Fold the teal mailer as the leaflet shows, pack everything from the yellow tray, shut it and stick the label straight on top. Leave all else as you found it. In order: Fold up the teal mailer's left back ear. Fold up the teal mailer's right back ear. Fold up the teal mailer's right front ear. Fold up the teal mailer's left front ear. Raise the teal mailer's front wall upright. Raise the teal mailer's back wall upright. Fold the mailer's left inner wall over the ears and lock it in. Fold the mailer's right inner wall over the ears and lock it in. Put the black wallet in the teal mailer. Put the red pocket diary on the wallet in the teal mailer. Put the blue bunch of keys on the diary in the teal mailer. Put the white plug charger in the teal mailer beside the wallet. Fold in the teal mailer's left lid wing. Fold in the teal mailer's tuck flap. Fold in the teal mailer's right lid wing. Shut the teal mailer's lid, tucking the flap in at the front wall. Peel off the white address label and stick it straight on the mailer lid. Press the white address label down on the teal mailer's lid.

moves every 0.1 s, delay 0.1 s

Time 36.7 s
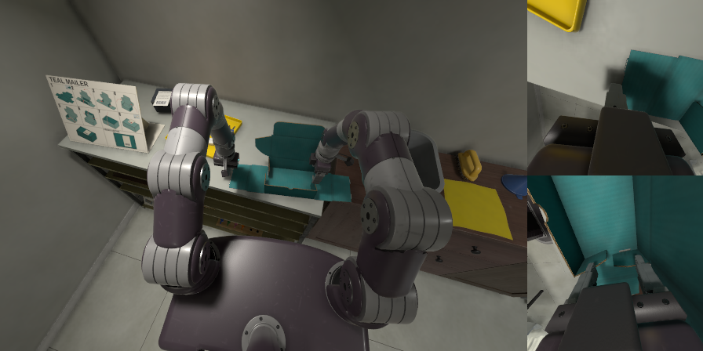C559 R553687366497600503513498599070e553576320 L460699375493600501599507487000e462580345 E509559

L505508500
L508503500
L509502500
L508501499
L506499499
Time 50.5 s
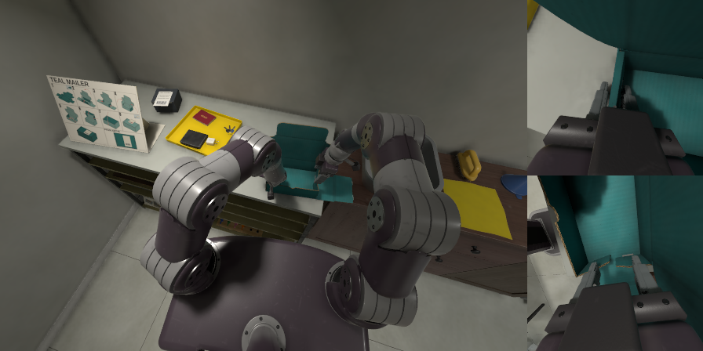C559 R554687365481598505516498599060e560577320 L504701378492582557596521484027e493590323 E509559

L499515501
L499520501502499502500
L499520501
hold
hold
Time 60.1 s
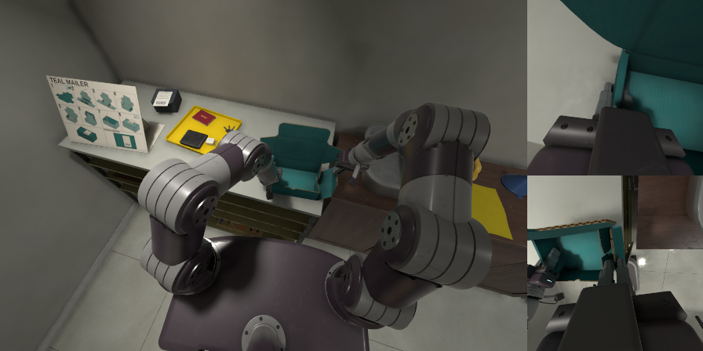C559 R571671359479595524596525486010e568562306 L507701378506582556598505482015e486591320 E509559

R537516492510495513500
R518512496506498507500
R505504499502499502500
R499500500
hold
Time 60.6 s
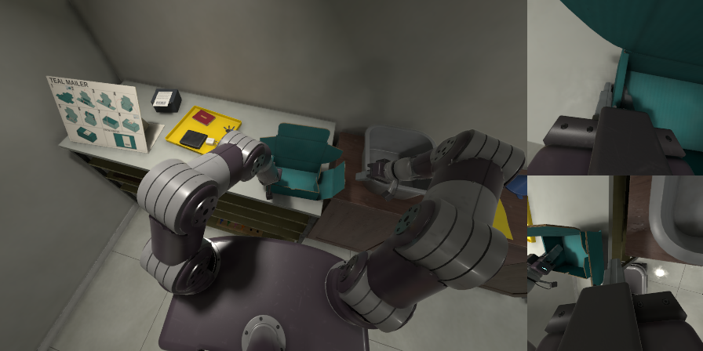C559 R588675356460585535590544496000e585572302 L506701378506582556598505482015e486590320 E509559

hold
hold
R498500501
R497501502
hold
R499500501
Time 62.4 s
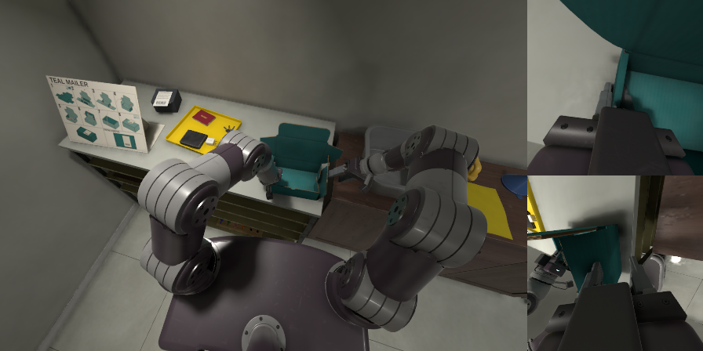C559 R569683361447582522583555491055e580579313 L506701378506583556598505482015e486590320 E509559

R492502502
hold
R499500501 L497509501
hold
hold
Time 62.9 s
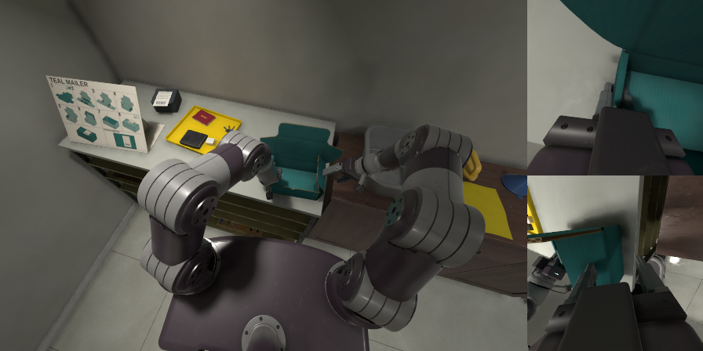C559 R566684361449583522584554491072e578579313 L506701378506583556598505482015e486590320 E509559

hold
R482507503499500499500
R465513506499500497488
R464512506498501490500
R474508505497503482488
R485511504497504476500
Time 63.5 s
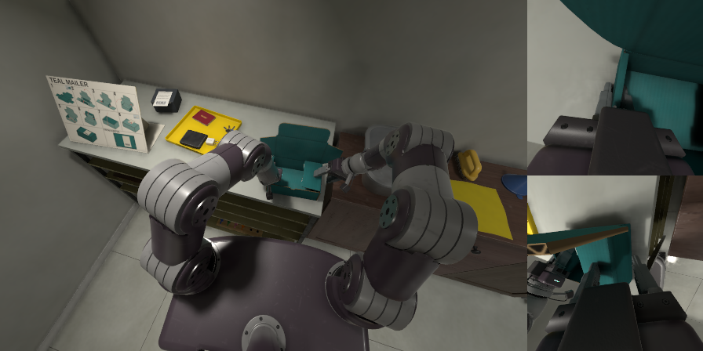C559 R557687363452585521586551490060e570579316 L506701378506583556598505482015e486590320 E509559

R493515504499504473494
R498517505504504477500
R502517506510504483489
R505518505513504486500
R504518506515503487490
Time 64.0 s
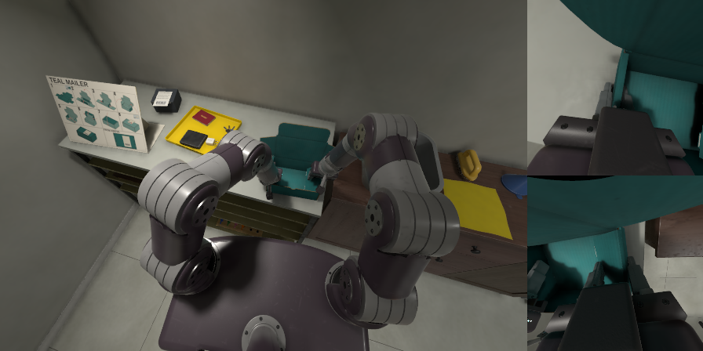C559 R553694365495596527598510483041e554577319 L506701378506583556598505482015e486591320 E509559

R506512506515502488500
R505509506514501489490e491522481
R506503505510500488480e491511495
R506500504506500487500e489506504
R505500503504501487500e489503509 Le503509498
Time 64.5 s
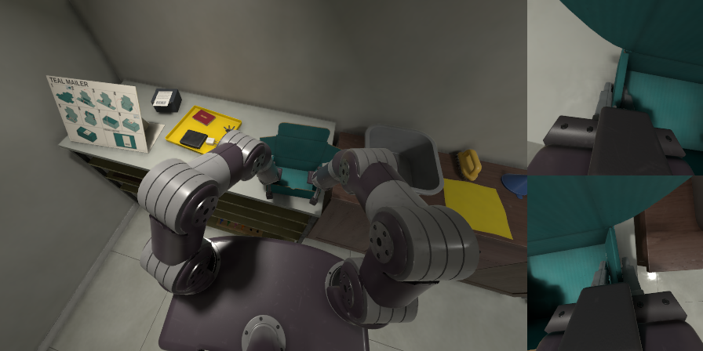C559 R557698367516585550598493481026e548587308 L506701378506583556598505482015e486590320 E509559

R504500503503501488500
R503500502
hold
hold
hold
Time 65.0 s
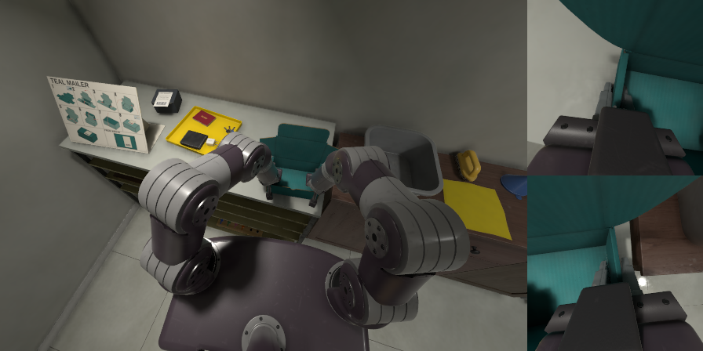C559 R558699367524582552597483482024e546588310 L506702378506583556598505482015e486591320 E509559

R501501502
hold
hold
hold
hold
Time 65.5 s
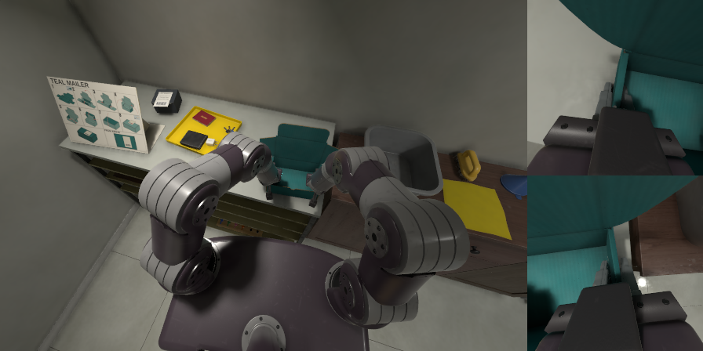C559 R558699367525581553597482482022e546588310 L506702378506583556598505482015e486591320 E509559

hold
hold
hold
R499500502500501496490
hold
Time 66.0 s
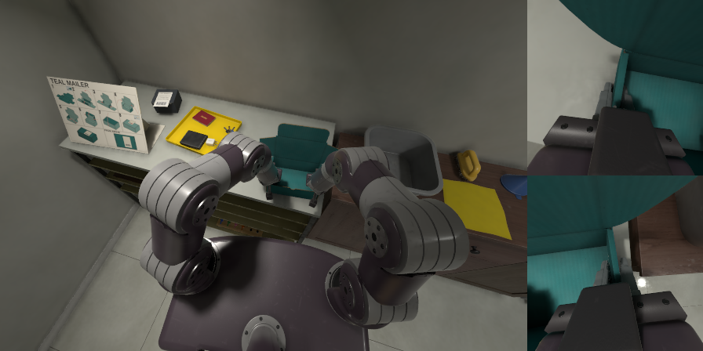C559 R559699367525581553597482482020e546589310 L506702378506583556598505482015e486591320 E509559

L498509501
hold
hold
hold
hold
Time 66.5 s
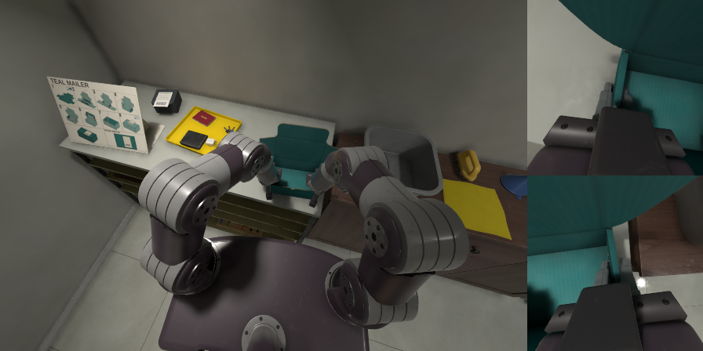C559 R559699367525581553597482482020e546588310 L506702378506583556598505482015e486592320 E509559

R502500501
R505499500
R507499500500502496500
R509500499500502495500
R509500499
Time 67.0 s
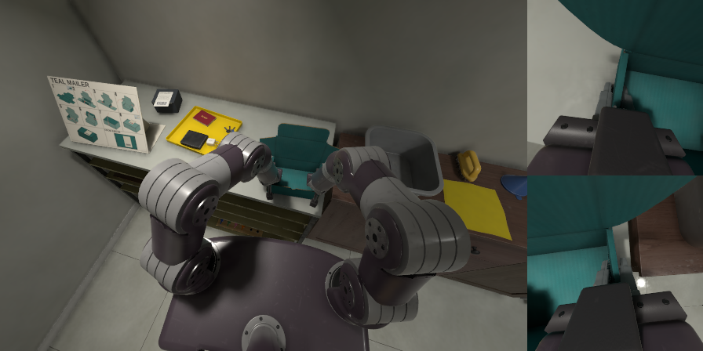C559 R560698367526581553597481482019e547588309 L507702378507583556598504482015e487591320 E509559

R509500500
R509501501500501496500
hold
R508501500
R508501500500502496510
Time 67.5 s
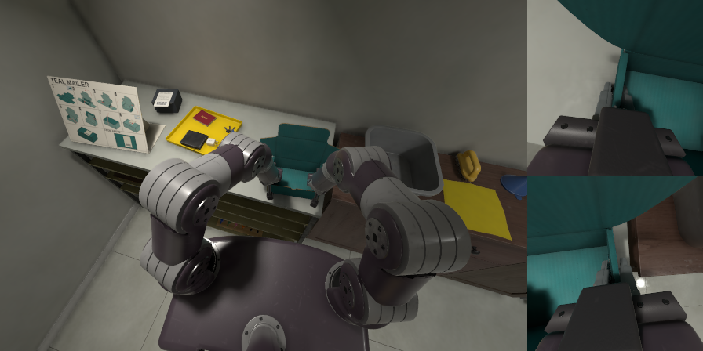C559 R560698367526581553597481482019e547588309 L507702378507583556598504482015e487591320 E509559

R504502501500501497504
R500504501500501498500
R497504501
R499505501
R500507501
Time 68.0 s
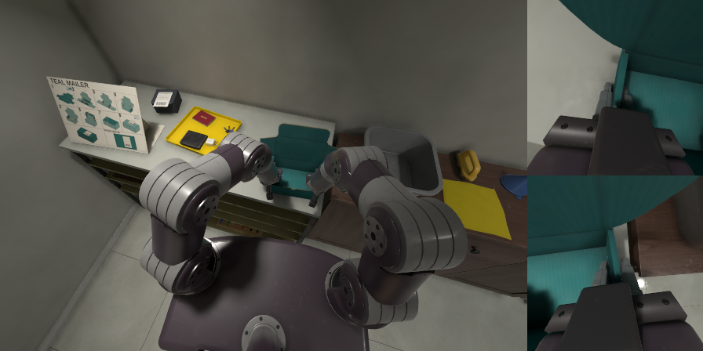C559 R559699367527580553596480481024e545589310 L507702378506583556598505482015e486591320 E509559

R500509500 L497509501503500501513
R501509500499500496500 L499509500
R503511499499501493500 L502509500503501501500
R503516499499501495500 L502509499502501501500
R501521500
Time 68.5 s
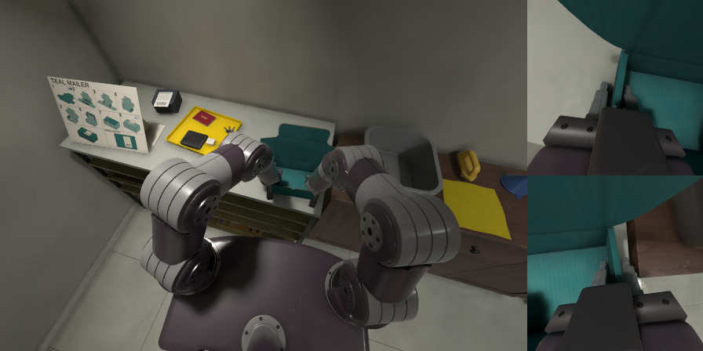C559 R560700368531580552595476481026e545590313 L507702378506582556598505481028e487592321 E509559

R501521500
hold
R501518500501500498500 L500509500
R501517501501500498509
R501517501
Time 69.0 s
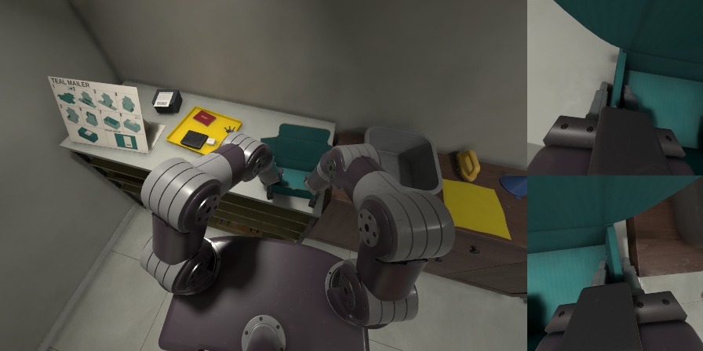C558 R561702368531580550595475481028e545591314 L508702379507583556598506480028e487592321 E509559

hold
R501514502503500498510
R500506503504500499506
R499496504505500501500 L500505499
R498488505505500506500 L499489495503499499500
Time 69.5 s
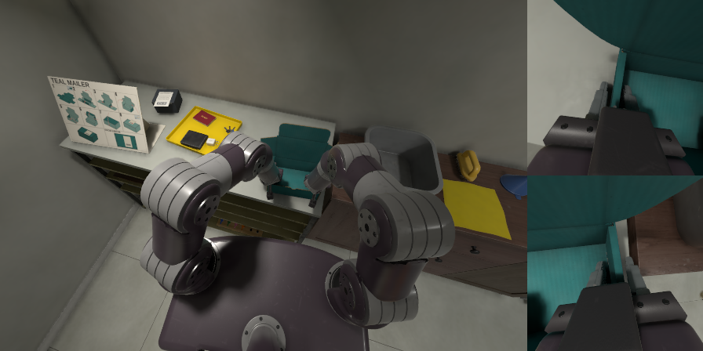C559 R560702367530581549595475482034e545590314 L508702378506583556598506480028e487591321 E509559

R497481503505500510500 L497469490503499497500
R497472493504500509500 L493450486502497494500
R497463484503500506500 L483446484500494492500
R500457480502500505500 L463466491494486488500
R506458478500500504500 L444491501487477484540
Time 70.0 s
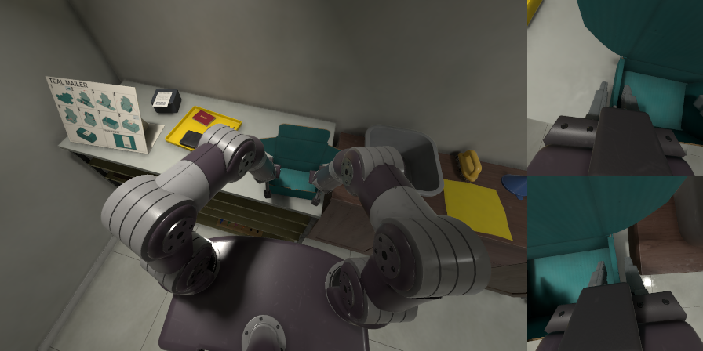C559 R558690365519582554598490481034e548580302 L504684372510582557599498485028e479576310 E509559

R522470476496500505500 L435505505484473484540
R534484475493500506500 L438507505484474487540
R527494481 L461504502489483492540
R512499491497501501500 L485502499496493498540
L496500498499498500540
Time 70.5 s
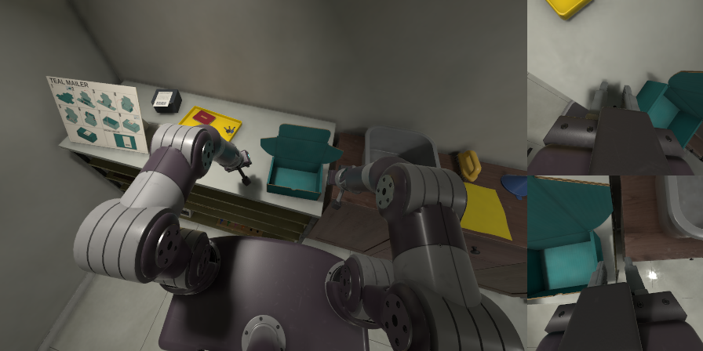C559 R568676354512585551598497482034e555570284 L478683374512590542594476525028e463574310 E509559

R501501499499500500514 L498500499500499500537
R512498491496500501500 L482502500496492498500
R530494479489500504500 L457505500489481493500
R542492472485500505500 L440507501485473491500
R545492470483500505500 L435508501484471492500
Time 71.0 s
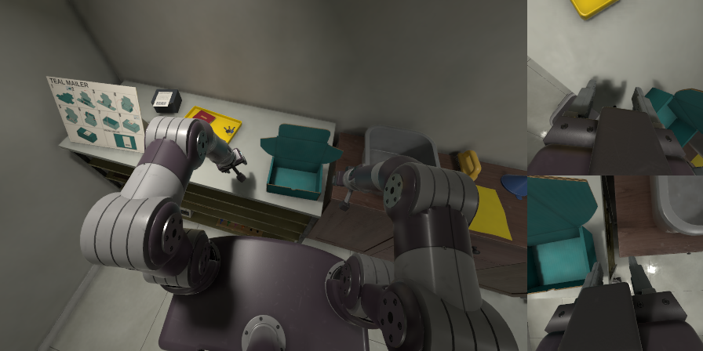C559 R575675349509590543598499482048e557568284 L468684374511593535587474542068e458573315 E509559

R543493471482501504500 L434509501484470493500
R539494474482501503500 L434509501485468495500
R527496481486501501500 L435508501486468498500
R513497489 L434507500487467501500
L438507500488467504500
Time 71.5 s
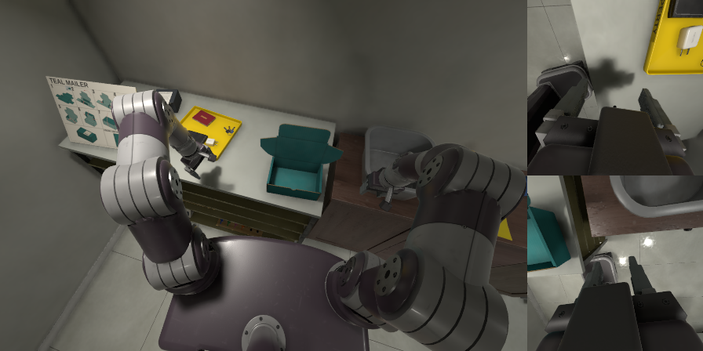C559 R595672336502599515598501481048e568564286 L434689375509599514546484587094e439573330 E509559

L444506500488467506500
L461504500491475506500
R501500500 L483501500496488504500
hold
hold
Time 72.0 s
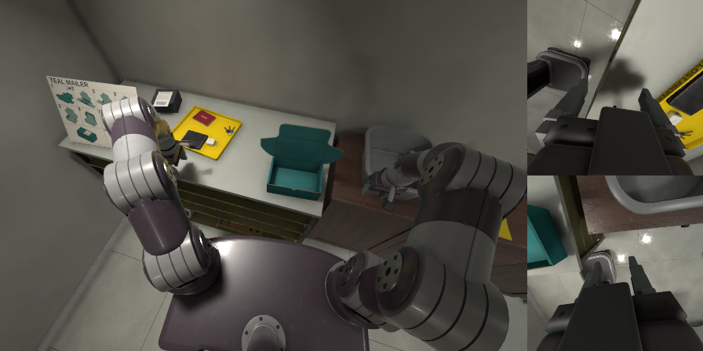C559 R596671335503599514598500481048e569564287 L411692376501600498502502600094e429581335 E509559

hold
hold
hold
R501499498 L500499499
hold
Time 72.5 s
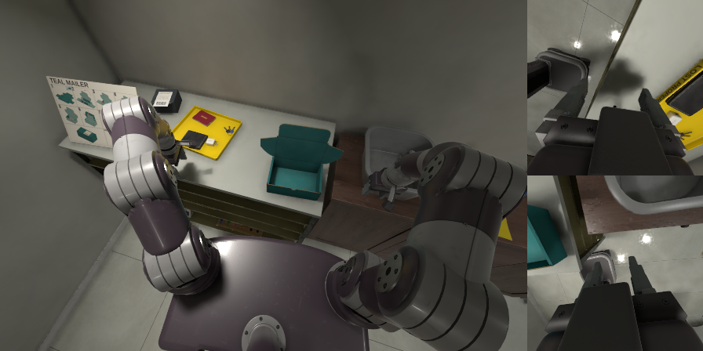C559 R596671336503599514598500481048e569564287 L411692376500600498501502600094e429581335 E509559

hold
R501500498
hold
B500501499
R500499499 B502507493
B505519482
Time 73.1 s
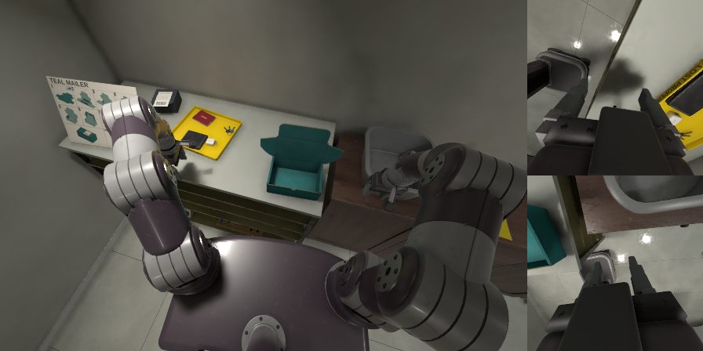C559 R596671335503599514598500481048e569564287 L410692376500600498501502600094e429581335 E509559

B510533470
B513545459
B516553451
B518557446
B519558445
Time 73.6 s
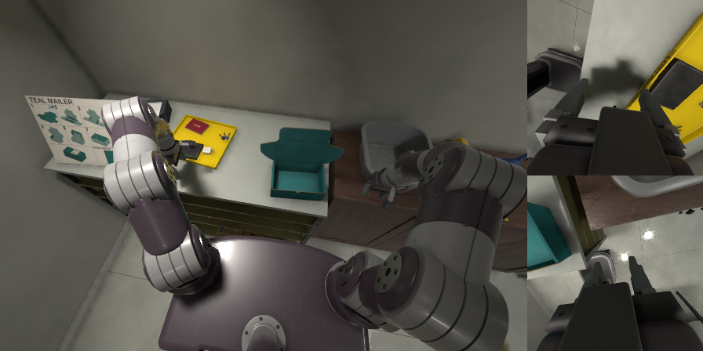C559 R596671336503599514598500481048e568564287 L410692376500600498501502600094e428581335 E509559

B517556447
B515549454
B512540463
B509528473
B504515485
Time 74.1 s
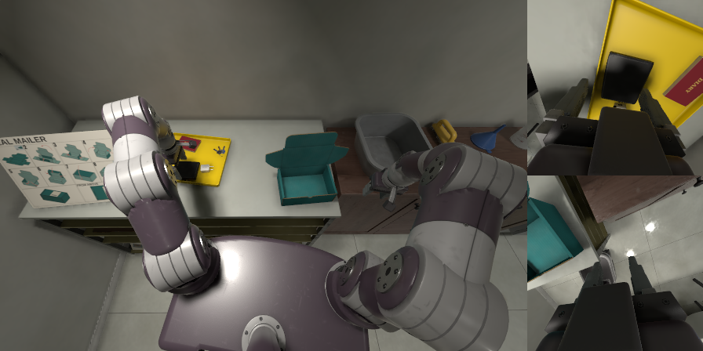C559 R597671335503599514598500481048e570564286 L411692376500600498501502600094e430581334 E509559

hold
hold
hold
hold
hold
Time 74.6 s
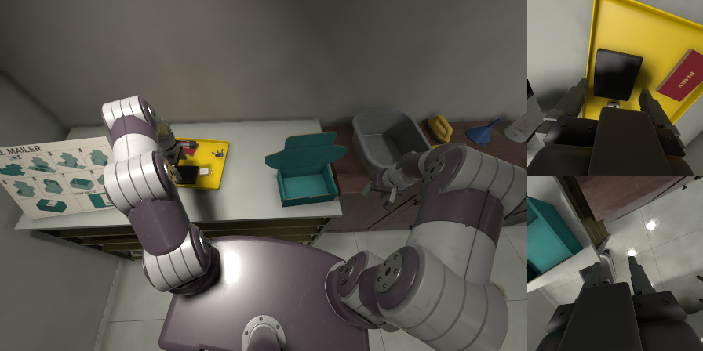C559 R596671335503599514598500481048e568564287 L410691376499600498502502600094e428581335 E509559

hold
hold
hold
L505510497506501500500
L507521495511501499500
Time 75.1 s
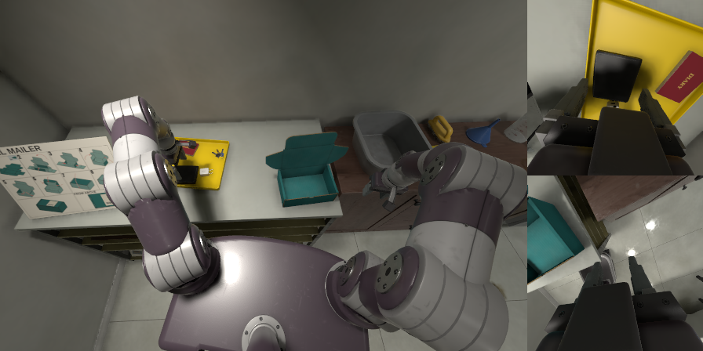C559 R596671335503599514598500481048e569564287 L410692376500600498502502600094e429581335 E509559

L505524495508500499500
L502521498503500500500
L501514501
L500507502499500500500
L500505501495500500500
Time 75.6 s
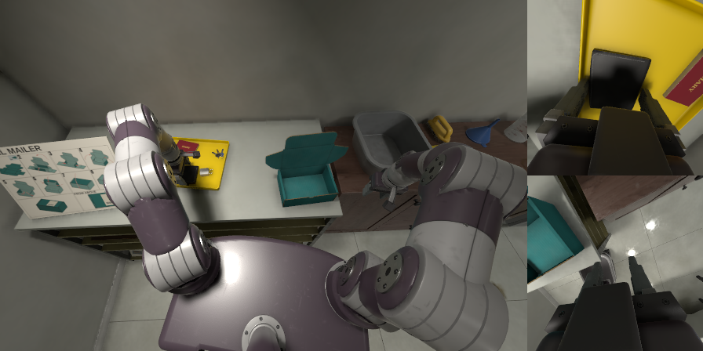C559 R596671335503599514598500481048e569564287 L412702375500600508502492600094e428586335 E509559

L500505500492500500500
L500504500
L500502499498500501500
hold
L500499499
